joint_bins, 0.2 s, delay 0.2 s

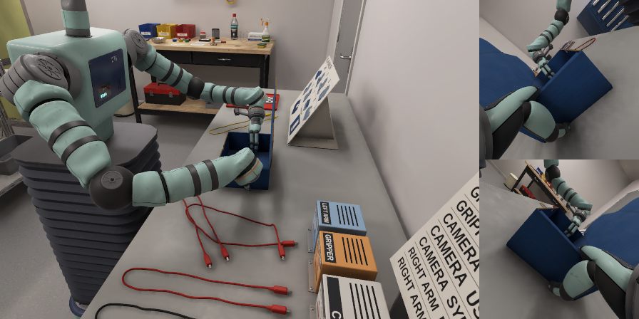R joints 49 37 -42 76 116 -70 -42, 522 -87 14, 3 23 -97, 9 97 24, 15, tips 12 27 103, 18 54 104, 4 55 104. L joints 40 38 -28 78 116 -81 -41, 515 149 14, 3 -25 -97, -14 96 -25, 15, tips 12 -26 103, 18 -53 104, 4 -55 104. Torso joints 271. Base. Camera 584 -822 532, -11 86 -50, 99 13 1

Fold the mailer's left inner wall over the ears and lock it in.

129 137 125 146 115 139 153 119 128 122 128 128 132 128 128 132 128 128 132 128 135 125 130 138 84 128 134 129 128 122 129 128 123 129 128 128 128 128
